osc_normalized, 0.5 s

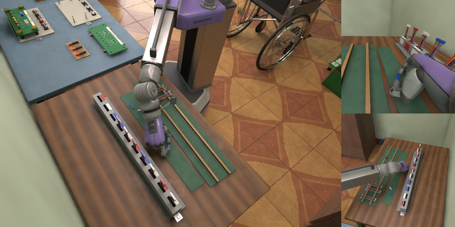R 433 741 804, -38 28 -88, 53 84 4, 4, tips 18 30 104, 18 64 105, 7 34 80, -8 30 71, -18 31 64. Base. Camera 651 1084 1593, -30 -50 -81, -90 43 7

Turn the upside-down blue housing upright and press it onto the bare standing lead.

[0.001, -0.002, 0.140, 0.000, 0.000, 0.000, 0.98, 0.000, 0.000, 0.000, 0.000, 0.000, 0.000, 0.001, 0.001, -0.013, 0.001, 0.000, -0.008, 0.004, 0.002, -0.006, 0.000, 0.000, 0.000]
